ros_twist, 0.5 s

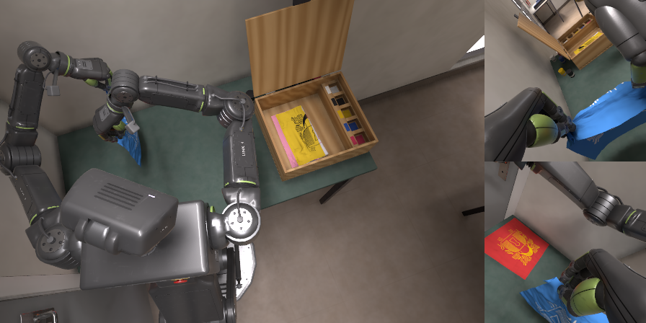R 365 121 349, 2 -2 -100, -24 97 -2, 0, tips 18 48 120, 22 59 125, 5 38 120, -12 48 122, -28 49 109. L 529 158 352, -1 0 -100, -21 98 0, 0, tips 13 -52 122, 22 -48 125, 2 -48 126, -12 -47 121, -28 -49 109. Base. Camera -58 -230 1194, 32 -1 -95, -12 -99 -3

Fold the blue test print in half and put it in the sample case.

right_twist: {linear: {x: -0.001, y: -0.005, z: 0.001}, angular: {x: 0.00, y: 0.00, z: 0.00}}
right_gripper: {position: 0.000}
right_thumb: {thumb_x: 0.000, thumb_y: 0.000, thumb_z: 0.000}
right_index: {index_x: 0.000, index_y: 0.000, index_z: 0.000}
right_middle: {middle_x: 0.000, middle_y: 0.000, middle_z: 0.000}
right_ring: {ring_x: 0.000, ring_y: 0.000, ring_z: 0.000}
right_little: {little_x: 0.000, little_y: 0.000, little_z: 0.000}
left_twist: {linear: {x: -0.001, y: -0.005, z: 0.001}, angular: {x: 0.00, y: 0.00, z: 0.00}}
left_gripper: {position: 0.000}
left_thumb: {thumb_x: 0.000, thumb_y: 0.000, thumb_z: 0.000}
left_index: {index_x: 0.000, index_y: 0.000, index_z: 0.000}
left_middle: {middle_x: 0.000, middle_y: 0.000, middle_z: 0.000}
left_ring: {ring_x: 0.000, ring_y: 0.000, ring_z: 0.000}
left_little: {little_x: 0.000, little_y: 0.000, little_z: 0.000}
cmd_vel: {linear: {x: -0.043, y: -0.157}, angular: {z: 0.000}}
